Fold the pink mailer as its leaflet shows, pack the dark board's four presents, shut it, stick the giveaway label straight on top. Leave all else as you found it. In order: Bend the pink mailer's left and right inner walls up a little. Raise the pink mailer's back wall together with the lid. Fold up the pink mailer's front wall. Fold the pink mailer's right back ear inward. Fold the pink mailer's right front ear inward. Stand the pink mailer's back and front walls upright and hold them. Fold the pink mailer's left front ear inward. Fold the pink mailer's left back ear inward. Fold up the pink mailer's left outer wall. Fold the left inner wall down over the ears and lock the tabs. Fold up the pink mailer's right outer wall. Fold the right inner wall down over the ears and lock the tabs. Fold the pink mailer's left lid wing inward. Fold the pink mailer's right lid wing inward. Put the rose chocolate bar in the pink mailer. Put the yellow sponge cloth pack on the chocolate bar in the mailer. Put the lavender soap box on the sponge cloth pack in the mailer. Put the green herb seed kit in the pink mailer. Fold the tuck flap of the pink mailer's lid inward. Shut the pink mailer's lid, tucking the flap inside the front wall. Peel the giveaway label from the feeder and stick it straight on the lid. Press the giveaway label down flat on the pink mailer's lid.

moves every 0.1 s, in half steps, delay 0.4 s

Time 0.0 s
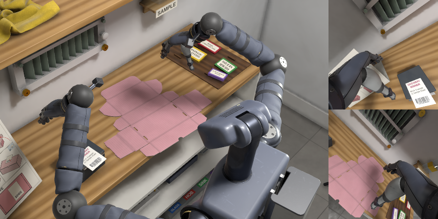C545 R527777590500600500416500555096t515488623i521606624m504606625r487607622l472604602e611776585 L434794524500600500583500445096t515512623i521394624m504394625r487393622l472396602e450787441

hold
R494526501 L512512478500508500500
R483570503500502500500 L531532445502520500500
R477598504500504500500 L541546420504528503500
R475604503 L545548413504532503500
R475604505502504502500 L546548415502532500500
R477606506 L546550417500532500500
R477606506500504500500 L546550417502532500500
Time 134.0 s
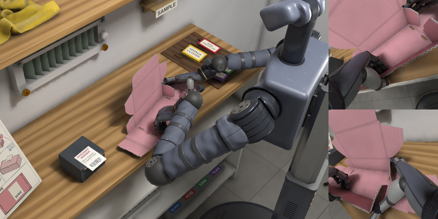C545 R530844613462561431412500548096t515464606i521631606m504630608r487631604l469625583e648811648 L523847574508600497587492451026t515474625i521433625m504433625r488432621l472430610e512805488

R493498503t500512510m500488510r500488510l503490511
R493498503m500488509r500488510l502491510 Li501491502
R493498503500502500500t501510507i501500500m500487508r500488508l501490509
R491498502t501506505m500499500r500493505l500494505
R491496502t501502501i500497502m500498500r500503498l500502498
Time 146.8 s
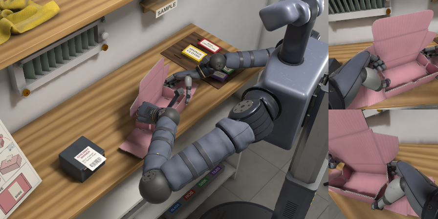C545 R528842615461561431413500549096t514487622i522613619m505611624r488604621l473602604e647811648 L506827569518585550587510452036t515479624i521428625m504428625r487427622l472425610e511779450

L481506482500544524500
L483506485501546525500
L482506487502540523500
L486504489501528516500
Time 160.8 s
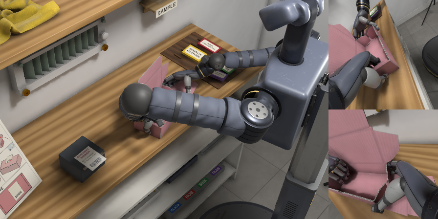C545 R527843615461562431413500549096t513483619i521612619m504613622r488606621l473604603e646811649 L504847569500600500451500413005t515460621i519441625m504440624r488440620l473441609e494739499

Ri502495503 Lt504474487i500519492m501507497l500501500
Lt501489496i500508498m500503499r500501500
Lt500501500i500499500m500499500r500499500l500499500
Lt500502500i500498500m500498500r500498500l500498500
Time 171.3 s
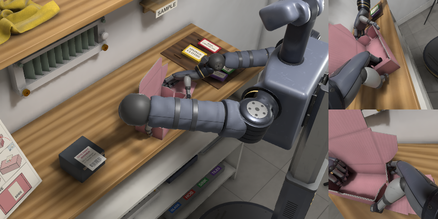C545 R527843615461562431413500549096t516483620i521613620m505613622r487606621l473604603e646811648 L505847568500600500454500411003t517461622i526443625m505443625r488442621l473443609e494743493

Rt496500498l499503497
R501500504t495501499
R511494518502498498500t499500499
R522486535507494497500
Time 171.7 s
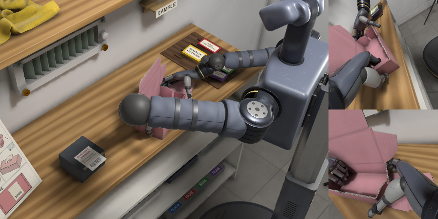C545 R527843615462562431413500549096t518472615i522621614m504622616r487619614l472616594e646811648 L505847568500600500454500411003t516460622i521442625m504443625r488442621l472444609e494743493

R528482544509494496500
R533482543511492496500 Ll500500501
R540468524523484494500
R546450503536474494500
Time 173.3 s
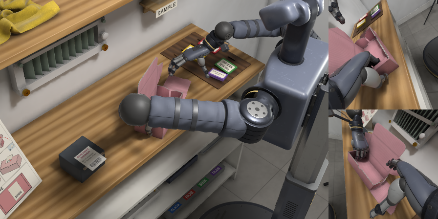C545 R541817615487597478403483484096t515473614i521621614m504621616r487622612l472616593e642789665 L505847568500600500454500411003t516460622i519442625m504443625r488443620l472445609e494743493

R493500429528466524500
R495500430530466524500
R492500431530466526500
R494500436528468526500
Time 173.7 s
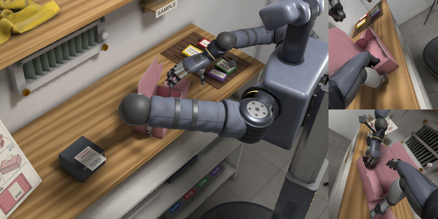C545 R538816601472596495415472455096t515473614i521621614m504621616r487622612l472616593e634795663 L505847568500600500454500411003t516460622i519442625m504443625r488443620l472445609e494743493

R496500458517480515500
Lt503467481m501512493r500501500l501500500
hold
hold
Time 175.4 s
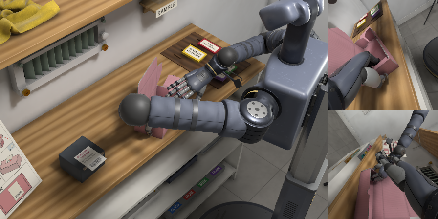C545 R535816583450586508440473425033t565599575i527643598m504652604r483643599l461622586e622803657 L505847568500600500454500411003t516460622i522442625m504443624r488443621l472446609e494743493

Rt466458494i499442501m503435453r506424454l515430470 Lr500503499l501502500
Rm502478464r504469453l505460456
Ri500491498l504490471
Rt496496498i500497499m500499494r500500492l504499493 Lt502467481l500500499
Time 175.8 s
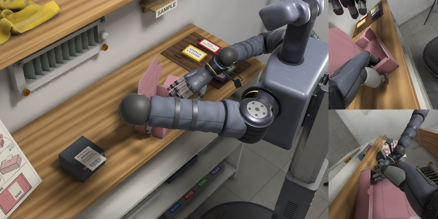C545 R535816583450586508440473425000t552581589i517591628m503585623r485594620l465596603e622803657 L505847568500600500454500411003t516460622i521442625m505443624r488444621l472445609e494743493

R498502498500498502500t498497499i500498500m500500496l502500497
R487510481503488507500t499498499
R476520467504480513500
R467524459505474515500l500500499 L500502500
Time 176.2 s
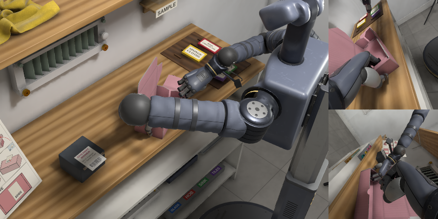C545 R535816583450586508440472425000t522546581i517550625m506544578r490540568l476538562e622803657 L505847568500600500454500411003t516460622i521442625m505443624r488444621l473446609e494743493

R467524457505474517500
R467524459505474517500
R467526461503474515500
R460530466502482511500
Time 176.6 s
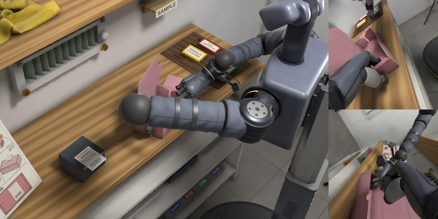C545 R531819577443582503452470417000t521544580i517548625m506544575r490540566l478539560e619804655 L505847568500600500454500411003t516460622i521442625m505443624r488444621l473445608e494743493

R457534470501490506500
R464532477
R472526487
R483520495
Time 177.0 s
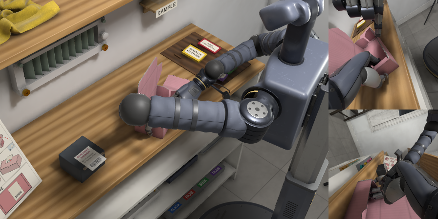C545 R522825569435576495470469410000t521544580i517548625m506544575r490540566l478539560e611805652 L505847568500600500454500411003t516460622i521442625m505443624r488444621l473445608e494743493

R490518498
R494516501
R496514499
R498514500
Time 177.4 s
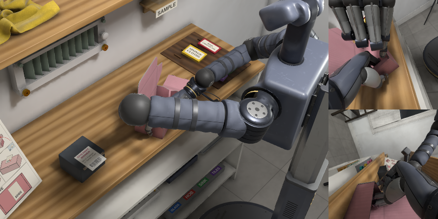C545 R516830565434575494472469409000t521544580i517548625m506544575r490540566l478539560e607807649 L505847568500600500454500411003t516460622i521442625m505443624r488444621l473445608e494743493

R498516502
hold
Lt501467482i498525487m500512493r501504499
hold
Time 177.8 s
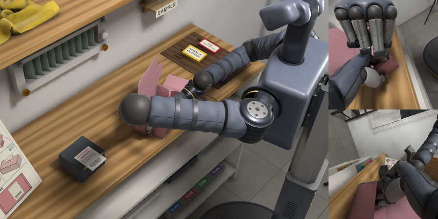C545 R515833565434575494473468409000t521544580i517549625m506544575r490540566l478539560e606808648 L505847568500600500454500411003t516460622i521442625m505443624r488444621l473445608e494743493

Ri500498499
R500514502502500498500 Lt500475488i498519491m501509495r500503499
R499514504i501497499 Lt500491497i499507498m501503499r500501500
R499516506i501495499 Lt500501500i499499500m500499500r500499500l500499500
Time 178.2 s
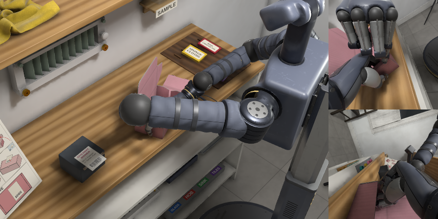C545 R515833565433574494473468409000t521544580i517549625m506544575r490540566l478539560e606808648 L505847568500600500454500411003t516461622i522442625m504443624r488444621l473445608e494743493

R499518506 Lt499502500i498498500m500498500r500497500l500497500
Ri501496499 Lt499503500i499497500m500497500r500496500l500496500
R499520506 Lt500503500i500496500m500496500r500495500l500495500
Ri501496499 Lt500507501i499494500m500493501r500493500l500491501
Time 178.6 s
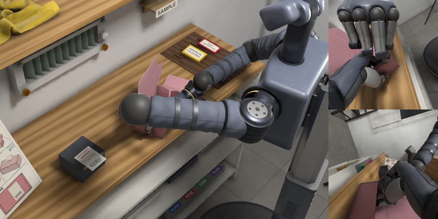C545 R515833565433574494473468409000t521544580i517550625m506544575r490540566l478539560e606808648 L505847568500600500455500411004t517462623i524442626m504443625r488444621l473445608e493743493

Li499495499m500495500l500491501
Ri501494498 Lt499505501i498496499m500497500
hold
Lr499499500
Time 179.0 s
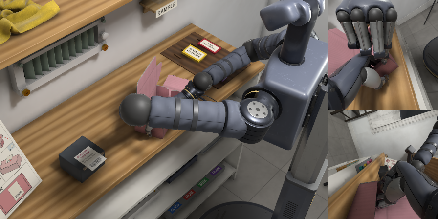C545 R515833565433574494474468409000t521544580i517550625m506544575r490540566l478539560e607807648 L506847568500600500454500411012t516465623i522437626m504439625r488439621l473440608e494743493

Ri501493498 Li500502500
hold
Ri501492497 Li501502501
L495502503
Li500502500
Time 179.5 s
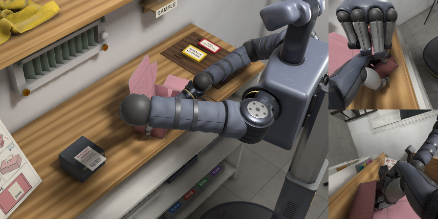C545 R515833565433574494474468409000t521544580i517550625m506544575r490540566l478539560e607808648 L506847568500600500454500411023t515471624i521433625m504434625r487434621l473433609e494743493

hold
Ri501491497
Li500502500
L498488502500492500500t500504501i500497500m500496501r500496500l500496500
Ri502491497 L500466502500480500500
L500446502500476500500t500504500i500496499m500497500
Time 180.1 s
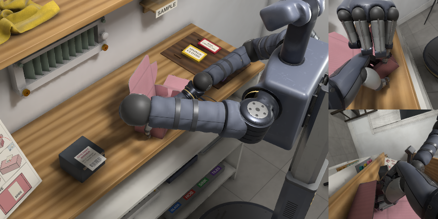C545 R515833565433574494474468409000t521544580i517550625m506544575r490540566l478539560e607808648 L505847568500600500454500411022t515471624i521434626m504434625r487434621l473433609e493743493

Ri501491497 L502434502500480500500e515438486
L500438500500488500500e514452478
L497452495i500501500e511466476
L492468486e507482473
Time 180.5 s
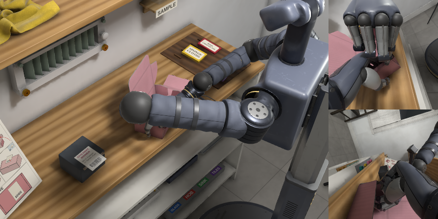C545 R515833564433574493474468409000t521544580i517548625m506544575r490540566l478539560e607808648 L505844568500600500460500408028t515474625i521431626m504431626r487431621l473430609e494739493

Ri501493497 L486484475e505496462
L487498473e503508464
Ri501494498 L493512484
Ri501493497 L496520497
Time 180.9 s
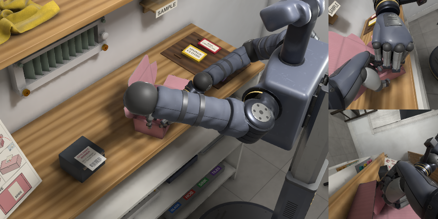C545 R515833565433574494474468409000t521544580i517547624m506544575r490540566l478539560e606808648 L505832568499600500470500405031t515476624i521430625m504430625r487430621l473429609e497728489

Ri500501500 L498520502
L502520500
Ri500503501 L502520498
R500494498 L500516500
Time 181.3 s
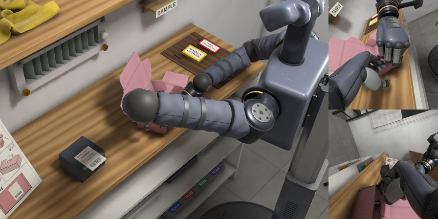C545 R515836565434575495473469409000t521543581i518543623m506544575r490540566l478539560e607808648 L504830563500600500470500405030t515476624i521431625m504430625r487430621l473429609e497729483

R500488498
R502482498
R502482498 Lm500498501
R517472505
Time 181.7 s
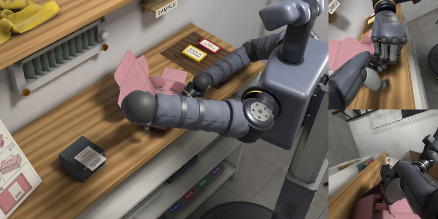C545 R515836566434575495473469409000t521543581i518543623m506544575r490540566l478539560e607808648 L503835563500600500469500405030t515476624i521431625m504431625r487430621l473429609e496732484

R541454518
R556448539497506493500
R553456557495516485500 Lm501499500
R544464571492524476500
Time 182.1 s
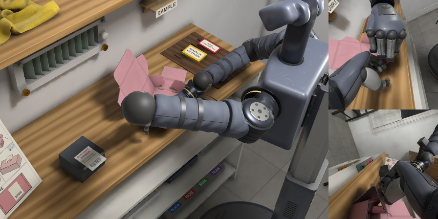C545 R515832565434575495473469409000t521543581i518544623m506544575r490540566l478539560e606807648 L503836563500600500470500405030t515476624i521431625m504432625r487430621l473429609e496733484

R540466581491528470500
R541466587492532468500
R540468589490532468500 Lm499500500
R532474569493526474500
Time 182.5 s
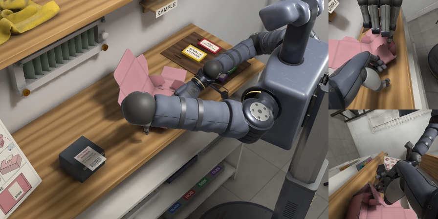C545 R525823573437578496466469411000t521543581i518544623m506544575r490540566l478539560e614803655 L503836563499600500470500405030t515476624i521431625m504431625r487430621l473429609e496733484

R516488534
hold
R498500498500500500500
R498500498
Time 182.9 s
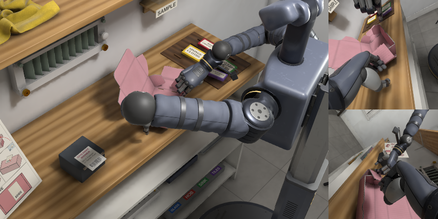C545 R536816593459591502439474425000t521543581i518544623m506544575r490540566l478539560e627791665 L503836563500600500470500405030t515476624i521431625m504430625r487430621l473429609e496733484

hold
hold
R502502500 L504500499
hold
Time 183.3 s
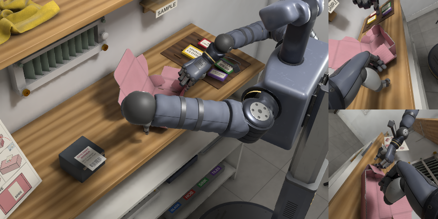C545 R537815595461592503436476427000t521543581i518544623m506544575r490540566l478539560e627790665 L503836563500600500470500405030t515476624i521431625m504431625r487430621l473429609e496733484

hold
hold
Rt500501502i499506502
Rt497497520i497528505m500503510r500500505l500500501
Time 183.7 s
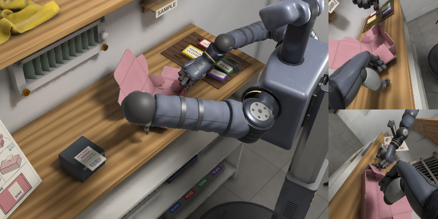C545 R537815595461592503436476427000t521543581i518544623m506544575r490540566l478539560e627790665 L504836563499600500470500405030t515476624i521431625m504431625r487430621l473429609e496732484

Rt496476539i497557501m498526535r499509529l500499514
Rt496445536i502576486m498564538r497547548l496521541
Rt495426507i505561479m499579521r498575536l491561539
Rt498443490i504533483m500558501r499575510l492586506
Rt497471486i503512490r500544493l495565485
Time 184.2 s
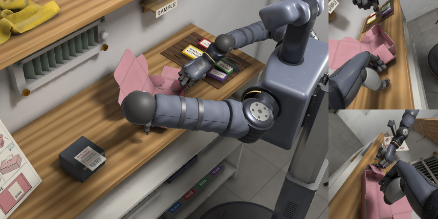C545 R537815595461592503436476427000t521544586i517551625m506544577r490540567l478539560e628790665 L504836563499600500470500405030t515476624i521431625m504431625r487430621l473429609e496732484

Rt500489492i501505495m500510496r500517493l500527484
Rt501497496m500506497r500510495l500507493
Rm500504498r500507496l500503496
R497500516495506495500 L504482499500498500500
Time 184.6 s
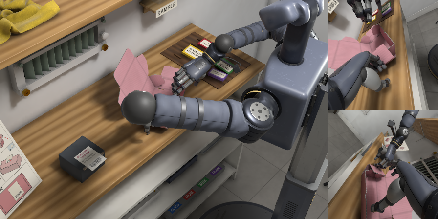C545 R537815595461592503436476427096t515475616i520625612m504620613r487608614l470594604e628790665 L504836563499600500470500405030t515476624i521431625m504431625r487430621l473429609e496732484

R494502544484518489500 L512452500500494498500e512468482
R492502566477528483500 L518438512502492498500e513466482
R493504572475530481500 L520448526507494497500e509476496
R491502572475528483500 L519464548511498496500e501490516
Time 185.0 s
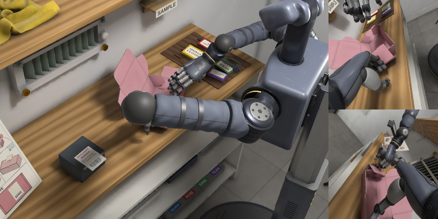C545 R537815595461592503436476427096t515464607i521630607m504630608r488629605l469623586e628790665 L504836563499600500470500405030t515476624i521431625m504431625r487430621l473429609e496732484

R491504572475528483500 L519474571513500496500e494506533
R493506572475530481500 L522482588511500496500
R495506572475530481500 L525490594
R497504573475528483500 L525498594
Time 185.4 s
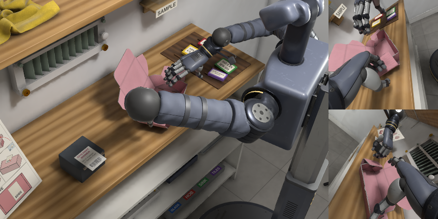C545 R536815606471596495422474443096t516464606i521630607m504630608r488631604l470623585e633787667 L507825565501600503474503404030t515476624i521431625m504431625r487430621l473429609e498726482

R496504575475528483500 L524502590
R495506572473530483500 L522514579500500502500
R491506570475530483500 L517532564495500503500
R487512561475526483500e498494502 L513552551491500502500
